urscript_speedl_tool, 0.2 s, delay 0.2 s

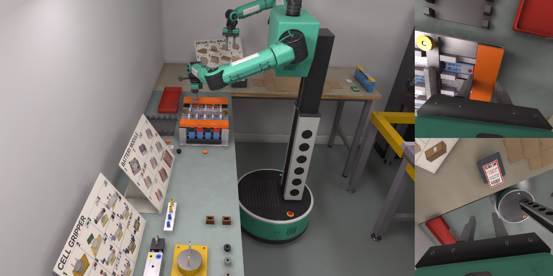R 172 706 2281, 1 100 0, 97 -1 -25, 37. L -64 907 1826, 0 100 1, 3 -1 100, 46. Base. Camera 1056, 1 55 84, 100 -1 0

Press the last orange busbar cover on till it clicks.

speedl(in_tool([0.000, 0.000, 0.000, 0.00, 0.00, 0.00]), a=5) # right
rq_move(170) # right
speedl(in_tool([-0.001, 0.003, 0.023, 0.00, 0.00, 0.00]), a=5) # left
rq_move(177) # left
set_base([0.000, 0.000, 0.00])
